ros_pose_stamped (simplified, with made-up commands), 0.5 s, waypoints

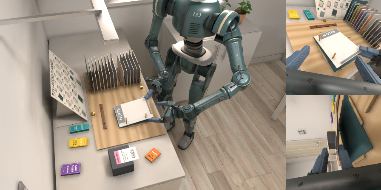R 455 0 79, 98 10 -15, -13 -20 -97, 26. L 548 146 149, 24 -85 -46, -95 -30 7, 110. Base. Camera 1266 677 1199, -53 -46 -72, -67 74 2
right_pose: {position: {x: 0.4547, y: -0.0003, z: 0.0787}, orientation: {x: -0.608, y: 0.452, z: -0.481, w: 0.441}}
right_gripper: {position: 0.0259}
left_pose: {position: {x: 0.5480, y: 0.1464, z: 0.1495}, orientation: {x: 0.702, y: -0.489, z: 0.400, w: 0.329}}
left_gripper: {position: 0.1100}
base: {forward: 0.0000, left: 0.0000, turn_left: 0.000}

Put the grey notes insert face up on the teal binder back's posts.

right_gripper: {position: 0.0930}
left_pose: {position: {x: 0.5480, y: 0.1464, z: 0.1494}, orientation: {x: 0.702, y: -0.489, z: 0.400, w: 0.329}}
base: {forward: 0.0001, left: -0.0001, turn_left: 0.000}
